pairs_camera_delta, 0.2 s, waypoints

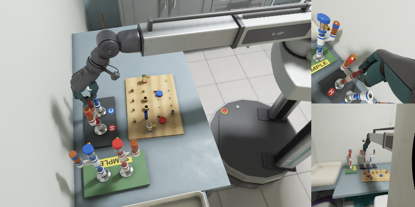R -241 -16 891, -1 57 82, -89 37 -26, 6, tips 15 37 122, 23 60 122, 7 56 123, -8 29 64, -17 31 56. Base. Camera 1803, -2 -55 -84

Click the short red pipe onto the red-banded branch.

position x=+0 y=+6 z=+9 grip=-6 thumb thumb_x=+1 thumb_y=+16 thumb_z=-7 index index_x=-1 index_y=-8 index_z=-2 middle middle_x=+0 middle_y=-7 middle_z=-4 ring ring_x=+0 ring_y=+0 ring_z=-1 little little_x=+1 little_y=+0 little_z=+1
